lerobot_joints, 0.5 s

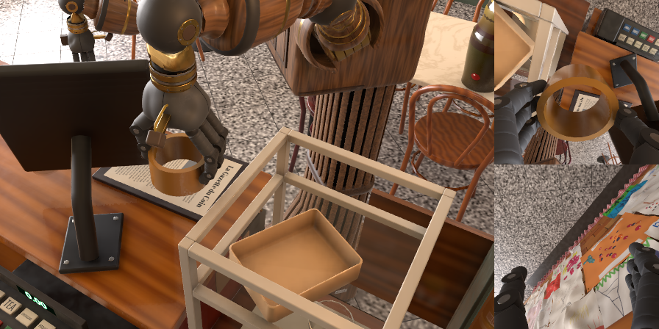R joints 53 0 61 0 -114 -90, 699 -237 -20, 0 0 -100, 0 100 0, 126, tips 0 -75 145, 23 74 147, 0 74 147, -23 74 147. L joints -29 137 42 -33 100 -59, 505 652 354, 1 -6 -100, 87 -49 4, 85, tips 0 53 145, 23 -45 147, 0 -50 147, -23 -44 147. Torso joints 916. Camera 548 1222 871, -18 -71 -68, -97 24 1
{"right_j1.pos": 52.8, "right_j2.pos": 0.0, "right_j3.pos": 61.3, "right_j4.pos": 0.0, "right_j5.pos": -114.2, "right_j6.pos": -90.0, "right_grip.pos": 100, "right_thumb_x.pos": 0.0, "right_thumb_y.pos": -75.3, "right_thumb_z.pos": 145.1, "right_index_x.pos": 23.0, "right_index_y.pos": 73.6, "right_index_z.pos": 146.7, "right_middle_x.pos": 0.0, "right_middle_y.pos": 73.6, "right_middle_z.pos": 146.7, "right_ring_x.pos": -23.0, "right_ring_y.pos": 73.6, "right_ring_z.pos": 146.7, "left_j1.pos": -29.0, "left_j2.pos": 137.3, "left_j3.pos": 41.7, "left_j4.pos": -33.4, "left_j5.pos": 100.2, "left_j6.pos": -59.4, "left_grip.pos": 68, "left_thumb_x.pos": 0.0, "left_thumb_y.pos": 53.2, "left_thumb_z.pos": 145.1, "left_index_x.pos": 23.0, "left_index_y.pos": -45.2, "left_index_z.pos": 146.7, "left_middle_x.pos": 0.0, "left_middle_y.pos": -49.7, "left_middle_z.pos": 146.5, "left_ring_x.pos": -23.0, "left_ring_y.pos": -43.7, "left_ring_z.pos": 146.6, "t1.pos": 916.2}

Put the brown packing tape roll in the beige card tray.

{"right_j1.pos": 52.8, "right_j2.pos": 0.0, "right_j3.pos": 61.4, "right_j4.pos": 0.0, "right_j5.pos": -114.2, "right_j6.pos": -90.0, "right_grip.pos": 100, "right_thumb_x.pos": 0.0, "right_thumb_y.pos": -75.3, "right_thumb_z.pos": 145.1, "right_index_x.pos": 23.0, "right_index_y.pos": 73.6, "right_index_z.pos": 146.8, "right_middle_x.pos": 0.0, "right_middle_y.pos": 73.6, "right_middle_z.pos": 146.8, "right_ring_x.pos": -23.0, "right_ring_y.pos": 73.6, "right_ring_z.pos": 146.8, "left_j1.pos": -18.3, "left_j2.pos": 128.3, "left_j3.pos": 39.5, "left_j4.pos": -46.2, "left_j5.pos": 105.6, "left_j6.pos": -55.4, "left_grip.pos": 56, "left_thumb_x.pos": 0.0, "left_thumb_y.pos": 19.5, "left_thumb_z.pos": 141.5, "left_index_x.pos": 23.0, "left_index_y.pos": -23.4, "left_index_z.pos": 144.5, "left_middle_x.pos": 0.0, "left_middle_y.pos": -25.9, "left_middle_z.pos": 144.5, "left_ring_x.pos": -23.0, "left_ring_y.pos": -23.9, "left_ring_z.pos": 144.5, "t1.pos": 916.1}
